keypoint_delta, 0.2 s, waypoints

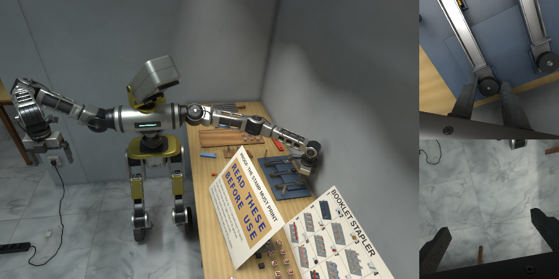R -562 685 700, 0 100 0, 99 0 16, 110. L 497 955 884, 0 100 0, 45 0 89, 31. Base. Camera 1009, 2 63 78, 100 -4 0

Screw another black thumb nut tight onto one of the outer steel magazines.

R499500501 L500493500487500504513499495 B500500500
